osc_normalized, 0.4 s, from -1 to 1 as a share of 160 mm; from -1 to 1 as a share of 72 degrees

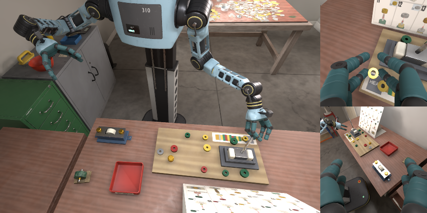R 388 -236 384, 24 80 -55, 92 -37 -12, 112, tips 19 -66 131, 19 66 131, -19 66 131, -19 -66 131. L 293 612 96, 62 39 -68, 53 -85 -1, 13, tips 19 14 132, 19 -15 131, -19 -17 132, -19 16 132. Base. Camera 784 346 775, -59 -26 -76, -34 94 -6

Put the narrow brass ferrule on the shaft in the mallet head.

[-0.003, 0.001, 0.001, 0.000, 0.000, 0.000, -1.00, 0.000, 0.000, 0.000, 0.000, 0.000, 0.000, 0.000, 0.000, 0.000, 0.000, 0.000, 0.000, 0.214, -0.194, 0.485, -0.003, 0.001, -0.177, 0.78, 0.000, 0.000, 0.000, 0.000, 0.000, 0.000, 0.000, 0.007, -0.001, 0.000, -0.008, -0.001, 0.000, 0.000, 0.000]
